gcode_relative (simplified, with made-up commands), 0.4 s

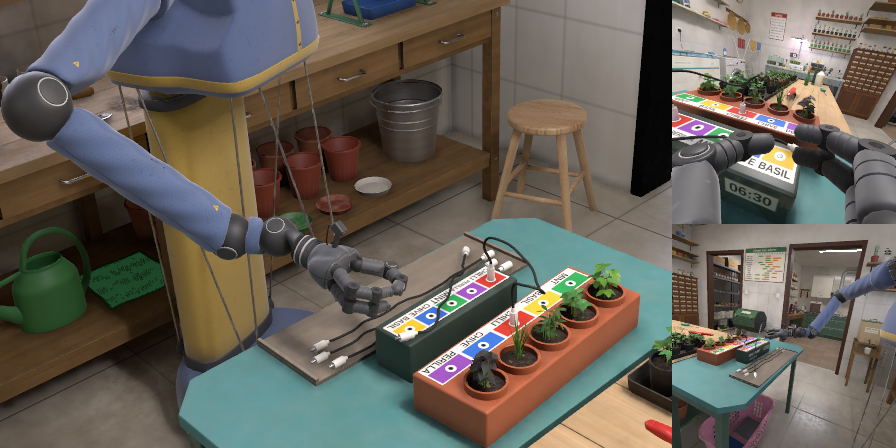R 758 -556 924, 98 -6 -20, -3 -99 12, 21, tips 0 -23 159, 15 21 160, -15 21 160. Base. Camera 1500 -1843 1878, -49 73 -47, 85 52 -7

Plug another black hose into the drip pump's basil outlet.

G91 G1 X3.3 Y-3.0 Z18.7 A-9.9 B16.4 C10.8 S20.7
